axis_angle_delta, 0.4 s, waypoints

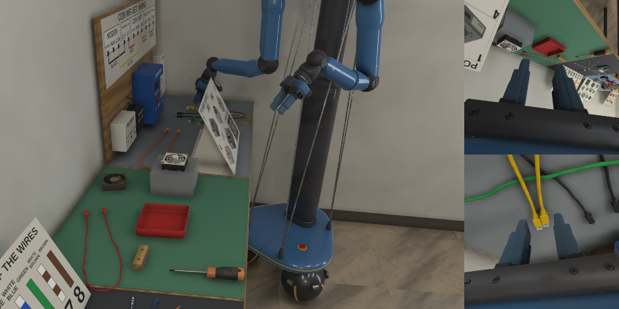R 137 -580 61, 13 -35 -93, 94 34 0, 34. L 426 122 298, 68 -18 -71, 26 96 0, 34. Base. Camera 1577 883 805, -68 -57 -46, -66 75 6

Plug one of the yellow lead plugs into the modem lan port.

right position: 0.7 0.2 -3.9; rotation: -0.33 -0.49 -0.81 0.9; gripper: 1.8
left position: 0.0 0.0 0.0
base: 0.0 0.0 0.0
